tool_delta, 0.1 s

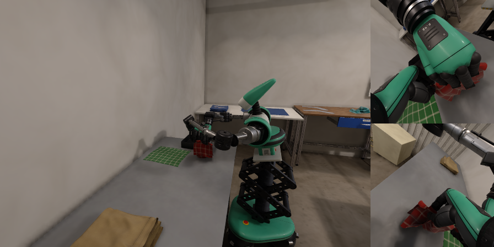R 160 537 1279, -1 100 -4, -41 -4 -91, 0, tips 15 40 123, 16 56 126, 3 55 125, -13 52 123, -27 51 109. L 70 538 1320, -1 100 -2, -36 -2 -93, 0, tips 12 -47 121, 19 -58 126, 4 -52 123, -12 -51 121, -28 -53 110. Base. Camera 681, 0 29 96, 100 1 0

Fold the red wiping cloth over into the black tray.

R498499474500500500499t504529485i504480492m501492496r501498499l500500500 L497499475t506477488i500520492m501503498r500500500l500499500 B500500500
